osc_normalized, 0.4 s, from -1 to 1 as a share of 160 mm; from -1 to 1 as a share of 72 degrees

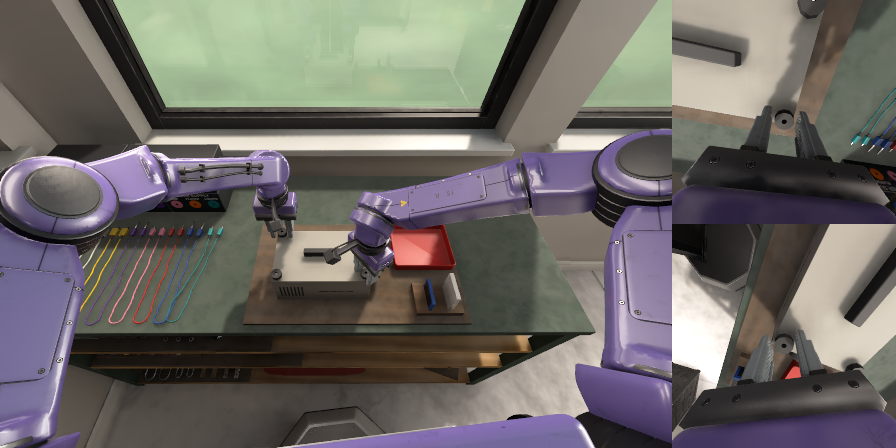R 444 -111 130, 0 0 -100, 86 51 0, 34. L 586 88 131, 0 0 -100, 8 100 0, 34. Base. Head -6 52. Camera 125 -8 727, 62 -6 -78, -10 -100 0

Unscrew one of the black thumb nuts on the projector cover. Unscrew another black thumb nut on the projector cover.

[-0.002, 0.000, 0.000, 0.000, 0.001, -0.666, 0.28, -0.003, 0.000, 0.001, -0.001, 0.000, -0.666, 0.27, 0.000, 0.000, 0.000, 0.000, 0.000]
